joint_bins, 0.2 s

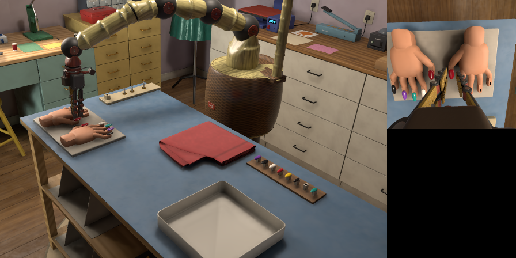R joints 4 66 4 45 0 62 -15, 850 -58 873, 6 0 -100, 19 -98 1, 24. Torso joints 216. Camera 1233 1491 1661, -47 -74 -49, -85 52 3

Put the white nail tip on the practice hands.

125 90 146 168 127 81 124 46 128
